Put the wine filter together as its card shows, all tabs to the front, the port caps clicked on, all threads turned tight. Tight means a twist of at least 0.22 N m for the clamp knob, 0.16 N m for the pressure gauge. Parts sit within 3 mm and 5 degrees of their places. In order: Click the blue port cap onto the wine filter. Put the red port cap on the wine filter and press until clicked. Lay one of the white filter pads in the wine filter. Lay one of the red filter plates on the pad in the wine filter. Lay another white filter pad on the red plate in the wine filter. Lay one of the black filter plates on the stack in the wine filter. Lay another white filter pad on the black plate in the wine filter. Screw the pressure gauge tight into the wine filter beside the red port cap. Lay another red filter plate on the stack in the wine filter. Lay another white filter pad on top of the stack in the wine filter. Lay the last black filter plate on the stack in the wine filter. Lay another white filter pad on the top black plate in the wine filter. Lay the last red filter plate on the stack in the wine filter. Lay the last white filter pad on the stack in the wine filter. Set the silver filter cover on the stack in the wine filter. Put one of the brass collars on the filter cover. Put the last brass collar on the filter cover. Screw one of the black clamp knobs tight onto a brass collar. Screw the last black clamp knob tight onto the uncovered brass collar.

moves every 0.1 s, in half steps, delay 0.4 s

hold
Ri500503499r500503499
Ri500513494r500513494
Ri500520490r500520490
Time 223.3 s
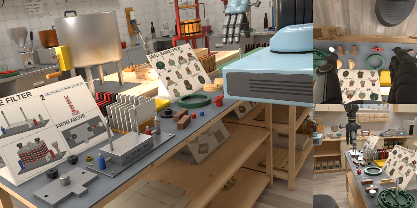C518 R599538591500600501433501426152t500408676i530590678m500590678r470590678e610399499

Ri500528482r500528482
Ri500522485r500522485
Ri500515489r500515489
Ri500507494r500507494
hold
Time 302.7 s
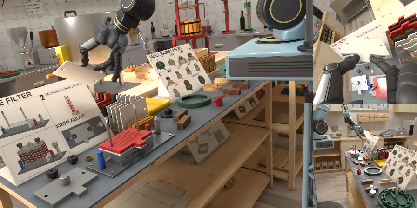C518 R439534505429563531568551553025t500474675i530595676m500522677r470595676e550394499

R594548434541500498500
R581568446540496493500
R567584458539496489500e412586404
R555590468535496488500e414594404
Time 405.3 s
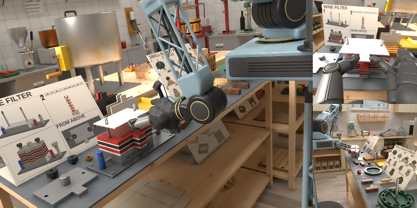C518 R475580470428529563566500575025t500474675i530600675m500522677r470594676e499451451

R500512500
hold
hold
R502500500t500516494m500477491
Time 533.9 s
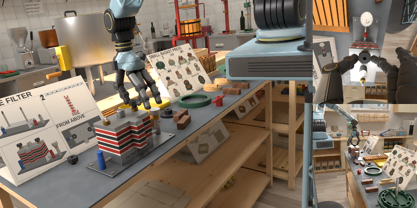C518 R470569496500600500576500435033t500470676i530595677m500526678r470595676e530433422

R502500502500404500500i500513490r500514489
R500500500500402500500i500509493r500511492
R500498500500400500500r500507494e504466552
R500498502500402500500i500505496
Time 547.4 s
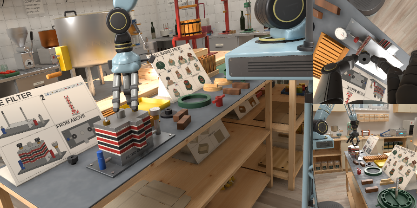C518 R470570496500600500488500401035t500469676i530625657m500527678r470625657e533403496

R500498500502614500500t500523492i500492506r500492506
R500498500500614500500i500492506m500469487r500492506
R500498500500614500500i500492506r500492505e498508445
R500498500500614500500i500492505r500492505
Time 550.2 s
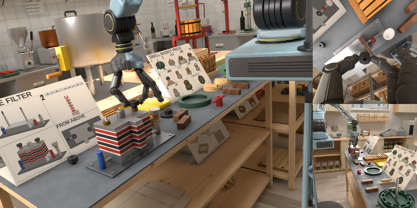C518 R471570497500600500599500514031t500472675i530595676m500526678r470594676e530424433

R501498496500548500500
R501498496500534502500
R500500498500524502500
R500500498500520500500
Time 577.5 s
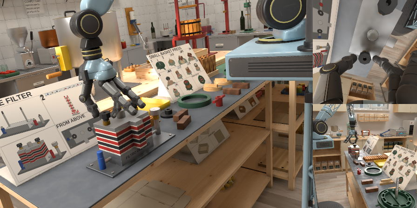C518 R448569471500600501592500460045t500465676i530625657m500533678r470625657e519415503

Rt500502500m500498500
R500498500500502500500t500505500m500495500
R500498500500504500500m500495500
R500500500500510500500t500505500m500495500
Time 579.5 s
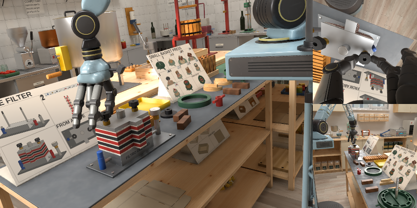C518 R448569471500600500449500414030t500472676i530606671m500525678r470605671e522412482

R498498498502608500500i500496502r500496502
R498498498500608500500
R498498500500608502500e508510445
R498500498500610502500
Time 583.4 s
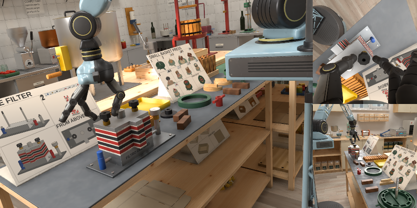C518 R448570471500600501403500475044t500465676i530625656m500533678r470625657e524413470

R500500502498394498500
R500500502498394500500
R502500502498396500500
R502498500500396500500
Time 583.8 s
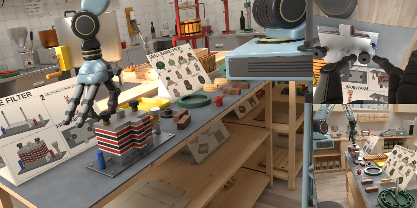C518 R448569470500600501447500415044t500465676i530625657m500533678r470625657e523412480

R502500500500394500500e494506544
R500500500500394500500
R500500502498394500500
R500500502498394500500
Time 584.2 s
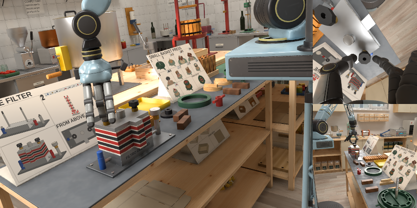C518 R448569471500600500521500402044t500465676i530625657m500533678r470625657e521413490

R502500502500402500500
R502500500500436500500
hold
R500500500
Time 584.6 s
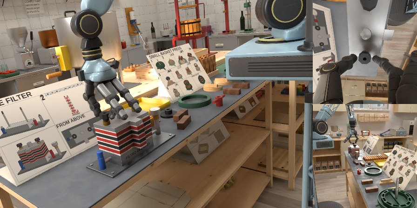C518 R448569471500600501582500443044t500465676i530625657m500533678r470625657e520414500

hold
Rt500502500m500498500
Rt500505500m500495500
R500500500500502500500
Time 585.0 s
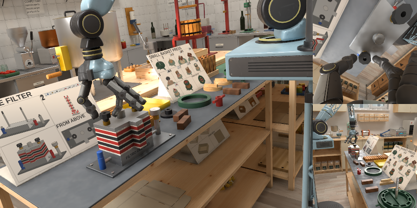C518 R448569471500600500599500488044t500465676i530625657m500533678r470625657e519416507

R500500500500504500500t500505500m500495500
R500500500500508500500t500505500m500495500
R500500500500526500500t500505500m500499500
R500500500500548500500t500507498i500498501m500489497r500499501
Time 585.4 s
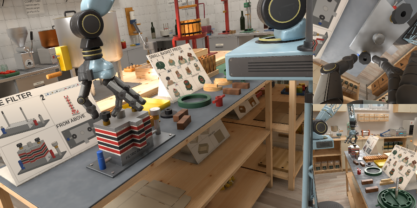C518 R448569471500600500599500487039t500467676i530625657m500530678r470625657e519416507

R500500498500576500500t500514495i500495504m500476491r500495504e506488456
R500500498500596500500t500520492i500493506m500468487r500492507
R500498498502606500500t500518493i500492506m500471488r500492506
R500498498502608500500t500519493i500492506m500471488r500492506
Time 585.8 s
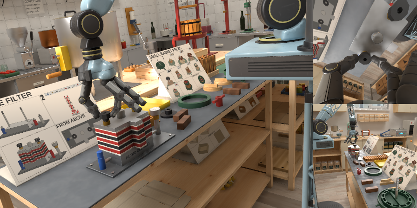C518 R448569471500600500598500479033t500471676i530625657m500528678r470625657e519416506

R500498498500608500500i500492506m500471489r500492506
R498498498500608502500i500492505m500472489r500492505
R498498498500608500500i500492505r500492505e509496443
R498498498502608500500t500518494i500492505r500492505
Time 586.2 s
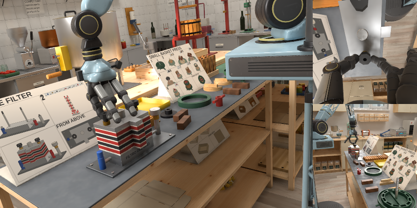C518 R448570471500600500559500419030t500472676i530616664m500525678r470617664e520414497

R498498498502608500500i500492505m500473490r500492505
R498498498502608500500i500492505r500492504
R498498498500610500500
R498500498500610500500t500518494i500496502m500475490
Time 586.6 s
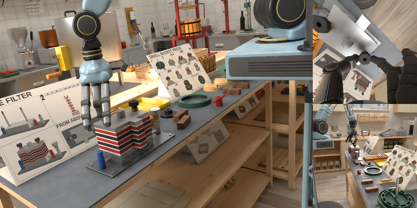C518 R448570471500600500495500400030t500472676i530608669m500525678r470608670e521412487

R498500498500608500500t500518494m500476491r500496501
R498498498502608500500t500517494e509506443
R498500498502608500500i500499500m500477491r500497501
R498500498502608500500i500499500
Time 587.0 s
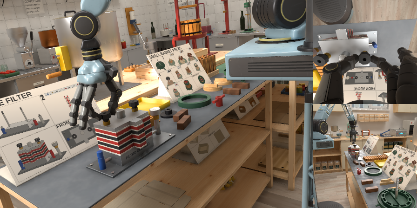C518 R448570471500600500420500440030t500472676i530599675m500525678r470598675e523412476

R498498500500608500500
R498500500500608500500i500498501e507512442
R498500500502608500500
R498500498502606500500
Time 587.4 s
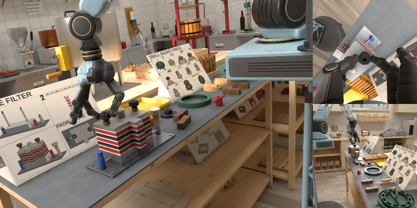C518 R448570471500600500401500513030t500472676i530597676m500525678r470595676e524413466

R498500498500604500500
R498500500500604500500
R498500500502602500500t500518494m500475491
R498498498502574500500e508518457
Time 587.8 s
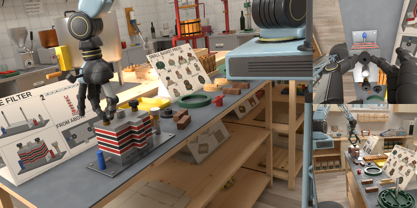C518 R448570471500600500438500578030t500472676i530595676m500525678r470594676e526416455

R498498500500534500500
R498500500
Rt500515495m500476491
R500500500500500500500
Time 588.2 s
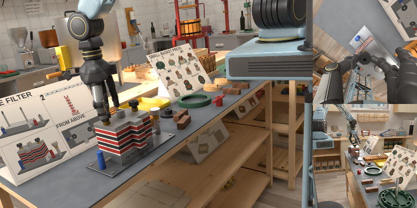C518 R448570471500600500498500600030t500472676i530594677m500525678r470594676e527419445

hold
hold
hold
hold
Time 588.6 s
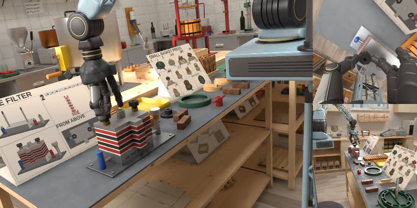C518 R448570471500600500513500599030t500473676i530594677m500526678r470594676e527421442

R500500500500500500500
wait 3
R500500500500496500500t500509497m500485495
R498500500500494500500t500502500m500497500
R498500500498492500500t500499500m500501500
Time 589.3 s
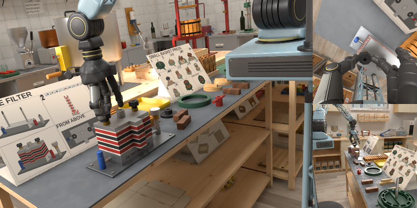C518 R448570471500600501515499599030t500473676i530594677m500526678r470594676e528421442

R498500502498492500500
R500500502500482500500t500499500
R500500502500468500500t500499500m500500499
R500500500500438500500t500496500i500502499m500504500r500502499
R500500500500410500500t500494500i500515492m500506500r500514493
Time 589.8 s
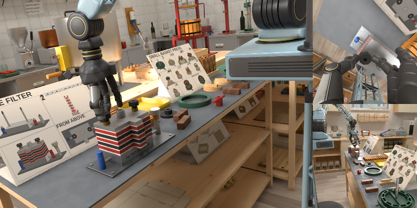C518 R448570471500600500512500599033t500472676i530594677m500528679r470594676e527421442

R502498500500396500500i500522487m500504500r500520489
R502500500498394500500i500523485r500517490e492484551
R500500500498394500500i500515489r500515490
R500500500500394500500i500510492r500512491
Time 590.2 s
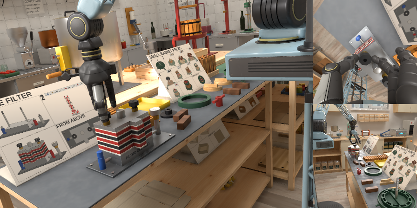C518 R448570471500600501480499598037t500469676i530595676m500530678r470595676e527419446

R500498500500394500500r500509493
R502498500500394500500i500504497r500505495
R500500502498394500500
R500500500498394498500
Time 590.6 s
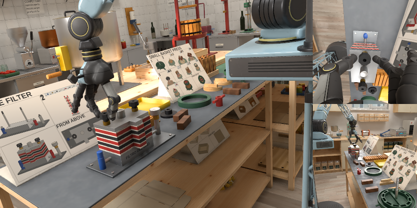C518 R448570471500600500424500565044t500465676i530618662m500533678r470615665e526416456

R502498500500394498500e493496546
R502498500500394500500r500501500
R502500500498394500500
R502500502498394500500
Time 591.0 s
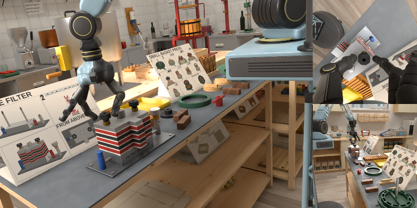C518 R448570471500600500401500484044t500465676i530625657m500533678r470623657e524413467

R500500502500394500500e493500546
R500500500500394500500
R502500498500394500500
R502500502498394498500
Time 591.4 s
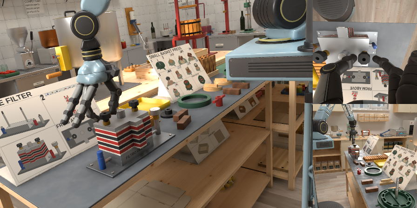C518 R448570470500600501432500427044t500465676i530625657m500533678r470626656e523412478

R502500502498394498500e493506548
R500500502500394500500
R500500500500394500500
R502498500498396500500
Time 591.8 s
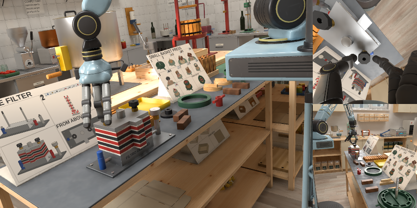C518 R448570470500600501502501400044t500465676i530625657m500533678r470625657e522412488

R502500502498396500500
R500500502500402500500
R500500500500436500500
R500500500500474500500
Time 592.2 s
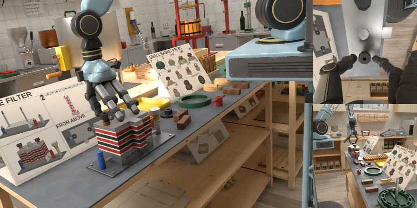C518 R448570471500600501577501436044t500465676i530625657m500533678r470625657e520414497

hold
hold
R500500500500504500500t500502500m500498500
Rt500506500m500495500
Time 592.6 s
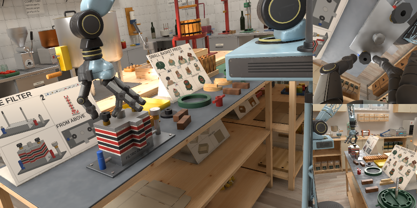C518 R448570471500600501599500487044t500465676i530625657m500533678r470625657e519416507

R500500500500504500500m500495500
R500500500500508500500t500505500m500495500
R500500500500526500500t500505500m500495500
R500498500500548500500t500501500m500499500
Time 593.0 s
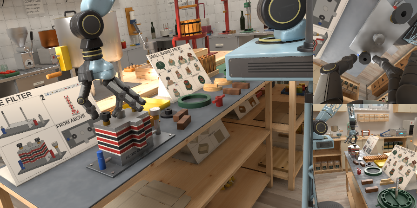C518 R448570471500600501599500487043t500466676i530625657m500532678r470625657e519416507

R500498498500576500500t500508497i500498502m500487496r500498502e505488460
R500500498500596500500t500516494i500495505m500475490r500494505
R500500498500606502500t500521492i500491508m500469487r500491508
R500498498500608502500t500520493i500491507m500471488r500492507
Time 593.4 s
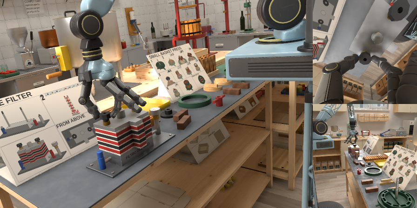C518 R448570471500600501597500474034t500471676i530625657m500528678r470625657e519416506

R500498498500610500500t500521493i500492506m500470488r500492506e509490443
R498498498500608500500i500492506r500492506
R498498498502608500500i500492505r500494504
R498498498502608500500t500520493i500492505m500471489r500498501
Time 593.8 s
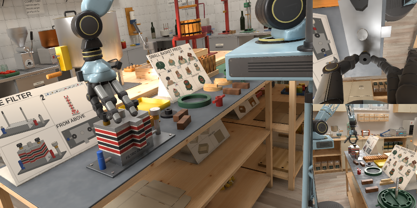C518 R448570471500600500567500425030t500472675i530620661m500526677r470620661e520414498

R498498498500608500500
R498498498500608500500i500494503m500472489r500502499
R498498498500608500500t500519493i500494503m500473489
R498498498502608500500i500494503m500474490e509504443
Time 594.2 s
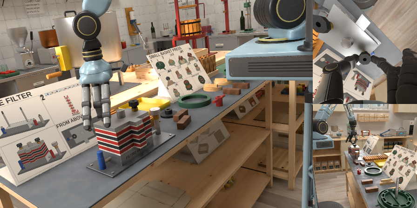C518 R448570471500600500485500401030t500472676i530608670m500525677r470608671e521412487

R498498498502608500500t500518494i500494503m500475491
R498498498502610500500i500495502
R498498498500610500500m500476491
R498498498500608500500e508508445
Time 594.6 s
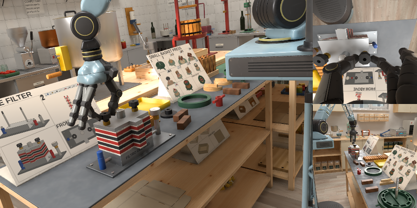C518 R448570471500600500427500432030t500472676i530602673m500525678r470605672e523412477

R498498498500608500500
R498498498502608500500
R498500500502608500500
R498498498502606500500
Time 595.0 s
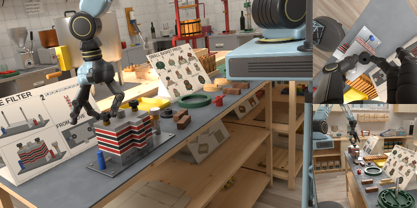C518 R448570471500600500401500513030t500472676i530596676m500525678r470607671e524414467

R498498500500604500500e507518442
R498500500500604500500
R498500500500602500500t500517494i500499501m500477491
R498498500502574500500
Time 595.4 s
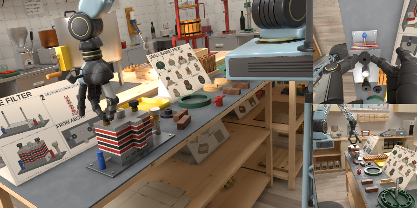C518 R448570471500600500438500578030t500472676i530595676m500525678r470607671e526416456

R498498500500534500500
Ri500499500
Rm500475490
R500500500500500500500
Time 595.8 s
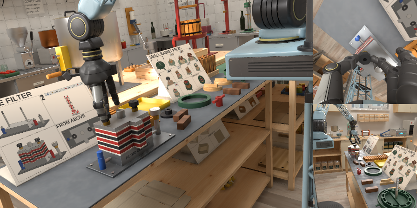C518 R448570471500600500505500600030t500472676i530595676m500526678r470607671e527420445

hold
hold
hold
hold
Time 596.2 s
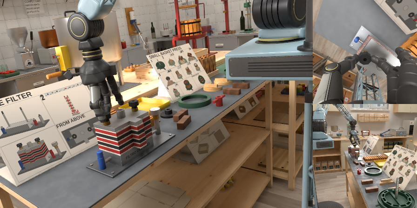C518 R448570471500600500513500599030t500473676i530594677m500526678r470607671e527421442

R500498500500496500500t500508497m500487496r500501500
R498498500500494500500t500499500m500499500
R498498502500494500500m500501500
R498500502500492500500t500499500
R500500502500484500500t500499500r500499501
R500500500500468500500t500499500m500501500r500500501
R500500500500438500500t500495500i500502499m500504500r500501500
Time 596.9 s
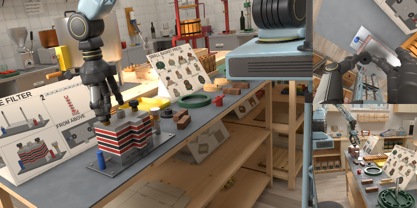C518 R448570471500600500513500599031t500473676i530594676m500527678r470607671e527421442

R502500500500412500500t500494500i500515492m500505500r500509494
R502498502498398500500t500495500i500517491m500503500r500507495
R500500502498396500500i500517490r500509493e492484551
R500500500498394500500t500499500i500515490r500509493
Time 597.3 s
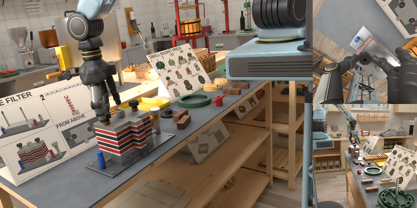C518 R448570471500600501501499600034t500471676i530594676m500528678r470607671e527420444

R500500498500394500500i500513490r500509492
R500498500500396500500i500510492r500508493
R502498500500396500500i500506495
R502500500500396500500r500503497
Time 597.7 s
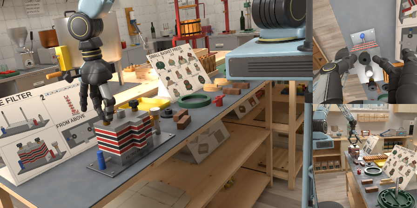C518 R448570471500600500446500584043t500466676i530608669m500532678r470613666e526416454

R500500500498396500500r500505496
R500498500498396498500e493496546
R500498502500396500500
R502500498500396500500
